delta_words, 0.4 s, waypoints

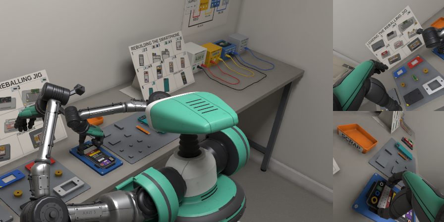R -186 1028 1407, 1 100 1, 65 -1 76, 63, tips 15 6 125, 24 84 125, 6 84 125, -10 40 66, -22 39 59. L -305 774 1101, 0 100 0, 76 0 -65, 96, tips 15 12 123, 21 -106 124, 4 -106 125, -13 -107 122, -28 -104 102. Base. Camera 1055, 6 50 86, 99 -12 0

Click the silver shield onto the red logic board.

R up 6 tipaway 0 close 4t500504499i500500500m500501500r500501500l500500500 L right 1 B501501500
